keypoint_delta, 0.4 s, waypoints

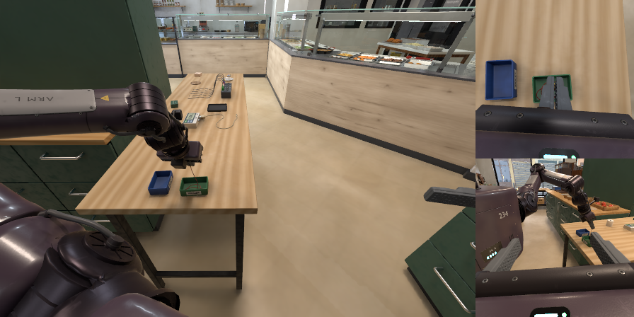R 242 189 103, -96 7 27, 26 -11 96, 110. L -153 375 471, 3 83 55, 100 0 -6, 2. Camera 501, 0 61 79, 100 0 0

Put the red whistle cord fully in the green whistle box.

R500500500 L500560500504500500495500500
